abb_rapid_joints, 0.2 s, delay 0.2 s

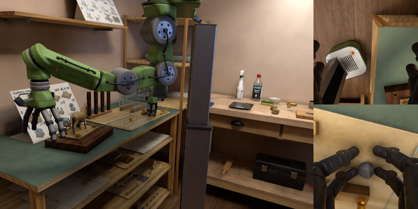R joints 77 5 11 82 139 120 -19, 173 -592 844, 1 0 -100, 15 99 0, 18, tips 18 -16 147, 18 18 147, -18 21 147, -18 -20 147. L joints 35 -9 77 45 120 148 -119, 439 449 1046, 0 0 -100, 92 -39 0, 126, tips 18 74 147, 18 -74 147, -18 -74 147, -18 74 147. Torso joints 824. Base. Camera -18 1244 1356, 8 -97 -23, -99 -10 4
T_ROB_R: MoveAbsJ [77.0,5.3,10.7,81.6,139.3,120.4,-19.5], vmax, fine, tool0;
T_ROB_R: g_MoveTo 18.0;
T_ROB_R: Set_thumb [18.0,-16.2,146.7];
T_ROB_R: Set_index [18.4,17.8,146.5];
T_ROB_R: Set_middle [-18.4,20.7,147.0];
T_ROB_R: Set_ring [-18.4,-20.1,147.0];
T_ROB_L: MoveAbsJ [35.1,-9.0,76.9,44.7,119.6,148.3,-118.6], vmax, fine, tool0;
T_ROB_L: g_MoveTo 126.1;
T_ROB_L: Set_thumb [18.4,74.0,146.6];
T_ROB_L: Set_index [18.4,-74.1,146.5];
T_ROB_L: Set_middle [-18.4,-74.1,146.5];
T_ROB_L: Set_ring [-18.4,74.1,146.5];
Set_torso [823.6];
Set_base [0.0,0.0,0.0];

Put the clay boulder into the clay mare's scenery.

T_ROB_R: MoveAbsJ [77.0,5.3,10.6,81.6,139.4,120.1,-19.4], vmax, fine, tool0;
T_ROB_R: g_MoveTo 3.8;
T_ROB_R: Set_thumb [18.0,-8.5,146.7];
T_ROB_R: Set_index [18.4,10.2,146.5];
T_ROB_R: Set_middle [-18.4,20.8,145.8];
T_ROB_R: Set_ring [-18.4,-20.3,145.9];
Set_base [0.1,0.0,0.0];
